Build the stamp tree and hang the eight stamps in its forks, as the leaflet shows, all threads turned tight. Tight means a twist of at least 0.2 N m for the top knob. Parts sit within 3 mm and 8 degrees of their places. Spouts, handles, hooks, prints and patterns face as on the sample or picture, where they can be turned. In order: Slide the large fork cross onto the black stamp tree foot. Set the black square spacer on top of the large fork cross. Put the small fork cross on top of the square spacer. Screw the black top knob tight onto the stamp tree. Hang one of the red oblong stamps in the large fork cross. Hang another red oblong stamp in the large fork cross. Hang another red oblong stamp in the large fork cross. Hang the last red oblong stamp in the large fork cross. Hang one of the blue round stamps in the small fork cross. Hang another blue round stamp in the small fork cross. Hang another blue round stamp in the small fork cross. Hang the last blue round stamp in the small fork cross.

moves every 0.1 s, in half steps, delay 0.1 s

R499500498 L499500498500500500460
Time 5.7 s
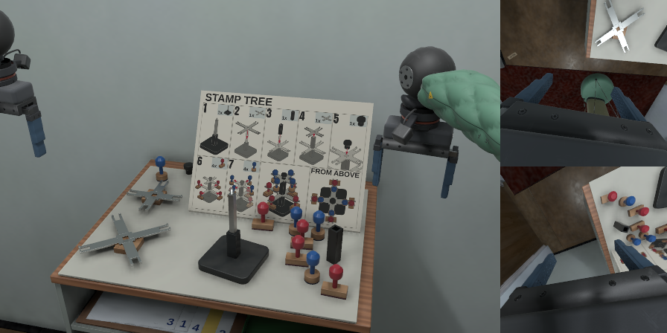C528 R572620455500600500407500538110e608582334 L390604468500600500593500462110e272569426

L505510503500496500460
L511524509500492500460
L523544520500484500460
L535564531500476500473
L544580541500470500500e548502546
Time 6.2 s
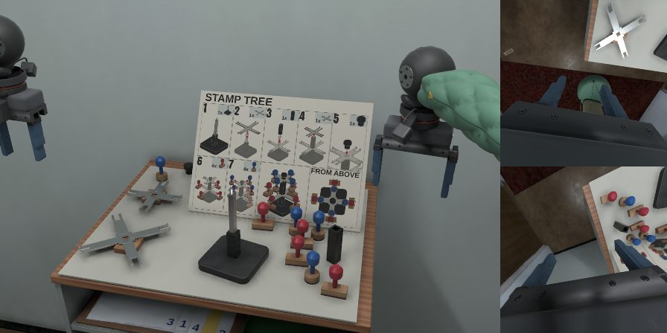C528 R572620455500600500407500538110e607581335 L394613473500600499596500473043e276570431

L547588544502468499500e555500548
L549590543502466499500
L547588544502466499500
L547588544502466499500
L547588544500468500500e563512549
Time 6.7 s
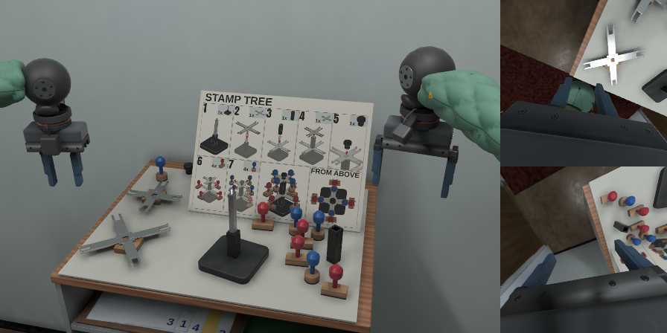C528 R572620456500600500407500538110e607581335 L407636485500600500600500503043e288572442

L547590544500466500500
L547588544502466499500
L547586544502468499500
L545584543502468499500e568526544
L538568534502474499500e557520535
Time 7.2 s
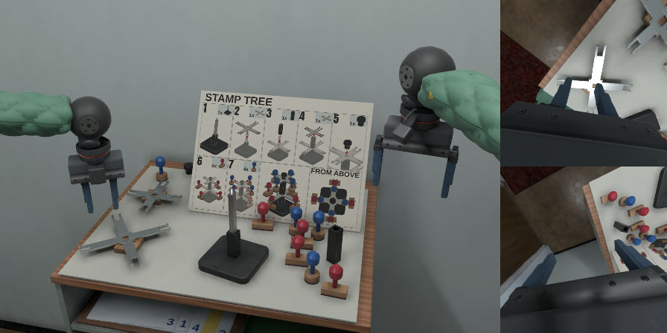C528 R572620456500600500407500538110e607581334 L419659497499600499594501533043e304578453

L527552525502482499500e548516527
L515528514502490499500
R499500496 L506510505
hold
hold
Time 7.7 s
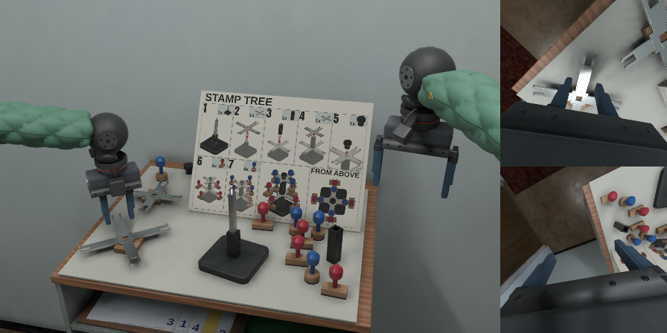C528 R572620455500600500407500538110e608582334 L423666501500600500591500541043e309580456

hold
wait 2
L497500497
hold
hold
L499504498
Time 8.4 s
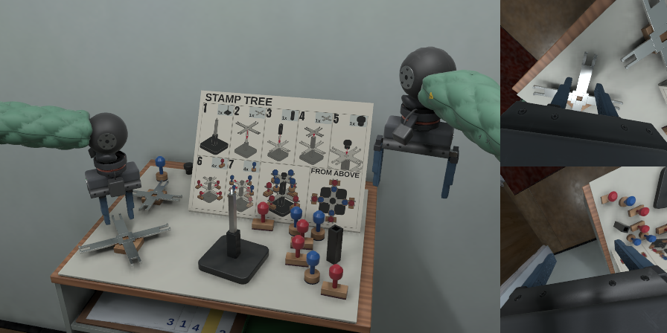C528 R572621455500600500407500538110e608582334 L423666501500600500591500541043e309580456

L499516498499498498500
L499528498
L499534498
L499532498
L499522498
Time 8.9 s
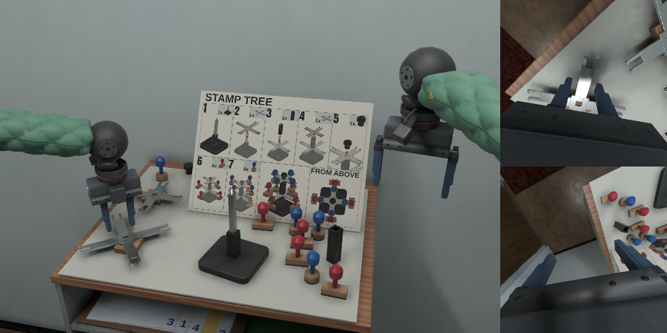C528 R572621455500600500407500538110e608582334 L423673501500600500591500542043e309583456

hold
hold
R499500498500500500460 L499500498500500500460
R499500498500500500460 L499500498500500500460
R497500499500500500460 L499500498500500500460
R497500499500500500460 L499500498500500500474
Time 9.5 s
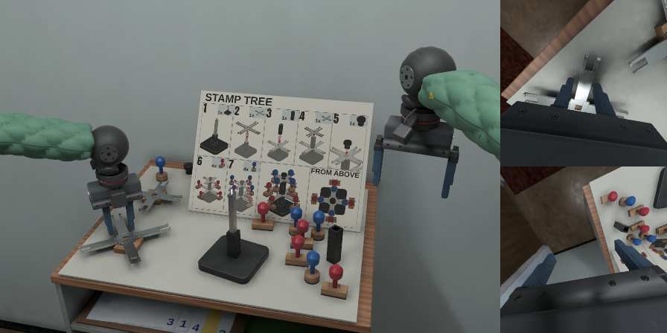C528 R572621455500600500407500538095e608582334 L423674501500600500591500542022e310584456

R499500498500500500460
R499500498500500500476
hold
hold
L499498498
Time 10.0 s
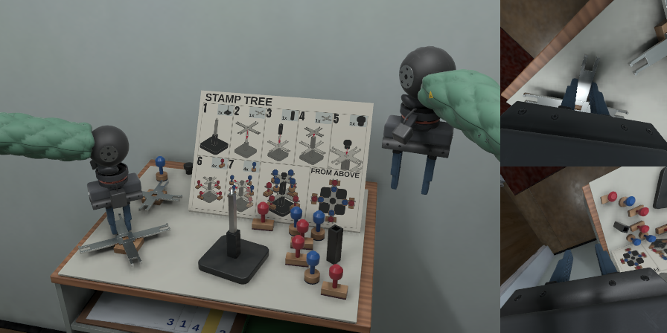C528 R572620455500600500407500538042e607582335 L423674501500600500591500542022e310584456

R497502499502506499500 L503484497500498500500
R496504499502514499500 L510464493500496500500e519482507
R494508500500524500500 L529438485500490500500
R490512503500532500500 L543422478500482500500
R487514506500536500500 L555414475500478500500
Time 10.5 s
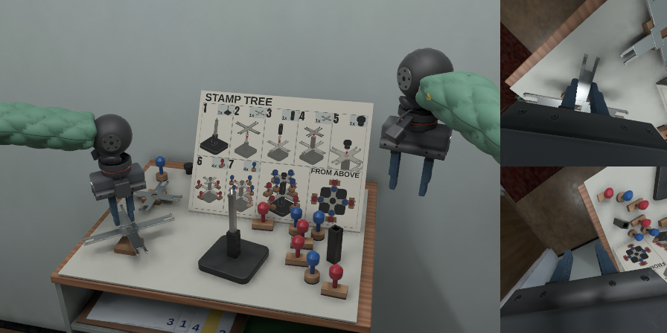C528 R571622456500600500416500555042e607582335 L431660498500600500586500551022e312578457

R485514507500540500500 L563412472500476500500e555458516
R483516507500540500500 L568414469500474500500e562454516
R481518508500540500500 L572416467500474500500e564456516
R481518508500540500500 L575422466497476499500e570462516
R480518508500538500500 L577428466497478499500e576464516
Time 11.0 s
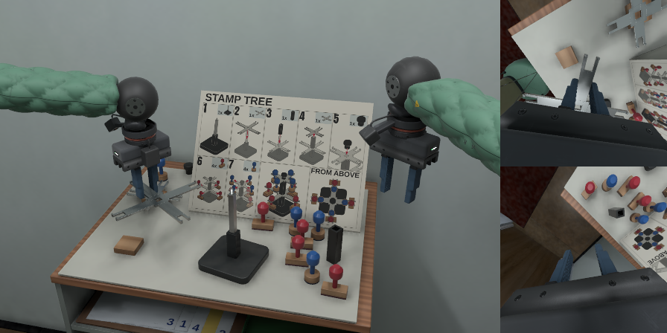C528 R567626459500600500439500579042e606583338 L447640491500600500574500567022e325566460

R480520510500540500500 L584432466500478500500e583466516
R480520510502538499500 L586440465500480500500e588466515
R480522510502538499500 L591448463499480498500e591468511
R478522511500540500500 L591454463499478498500
R476520512500540500500 L578478469500476500500
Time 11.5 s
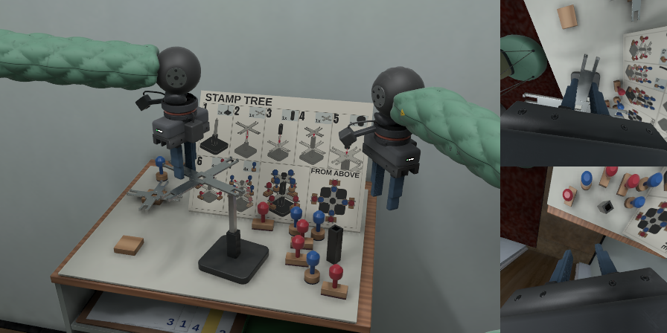C528 R562632462500600500471500596042e605584343 L471625482500600500559501581022e346556462

R474520512500538500500 L560504477500474500500
R474522512500540500500e487506531 L536526487499478498500
R476522512500540500500e487504527 L510534497501486497500
R474522512502540499500 L497524499
R474524512502540499500
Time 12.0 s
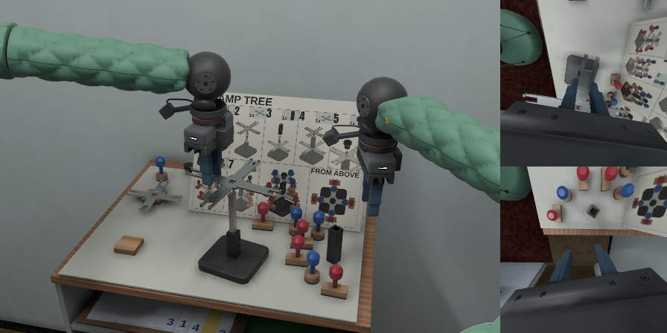C528 R556638465500600500507500600042e603586347 L479630479500600500546500589022e355557464

R475522514500538500500
R475524514500538500500 L497500499
R475524514500538500500
R474524512500540500500
R474526512500540500500
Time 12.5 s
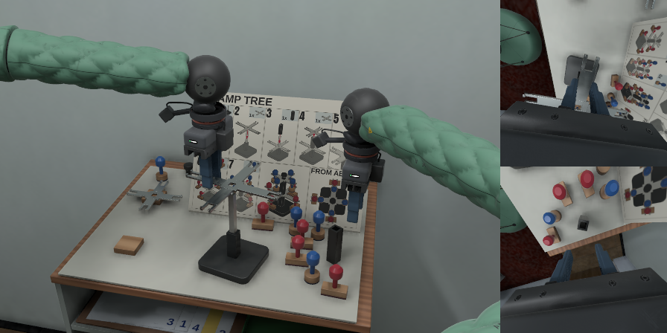C528 R550644469500600500542500591042e600588353 L480630479500600500546500589022e355557464

R474524512500538500500 L497498497499500498500
R475524514500538500500e482508535
R476522512502534499500e482506531 L497500499
R480518508502528499500 Le513504502
R485516505500520500500
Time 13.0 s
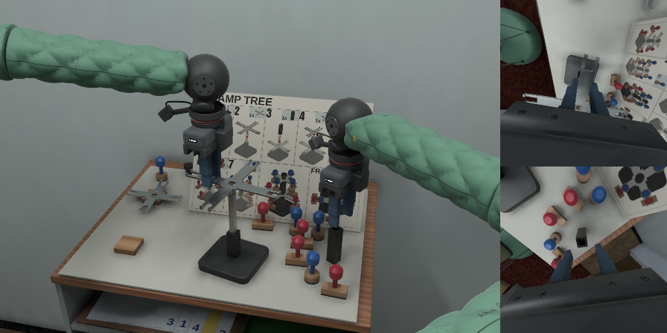C528 R544650473500600500570500571042e597590357 L479630479500600500546500589022e355557464

hold
hold
hold
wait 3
R497500497
hold
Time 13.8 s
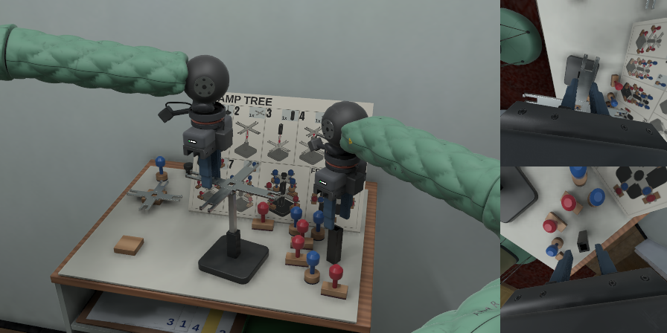C528 R543651473500600500571500570042e597589358 L479630479500600500546500589022e355556464

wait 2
L499502498
L499506498
L499510498
L497512499
L497512499499500498500
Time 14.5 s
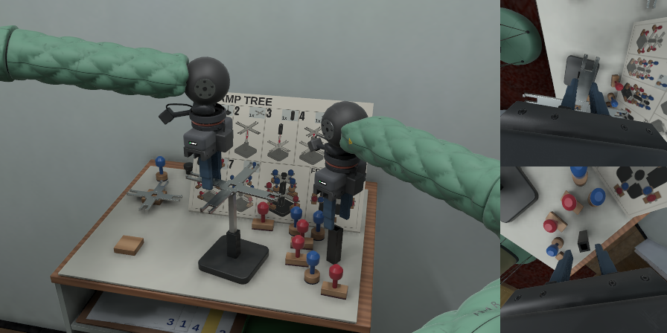C528 R543651473500600500571500570042e597589358 L480631479500600500546500589022e355557464

R497500499 L497510499
L499510498
L499512498
L499512498
L497510499
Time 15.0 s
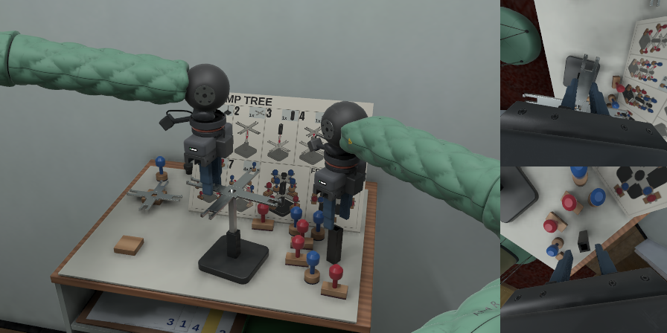C528 R543651473500600500571500570042e597589358 L480635479501600500546500589022e355559465

L497510499
hold
hold
hold
R497510499 L499512498
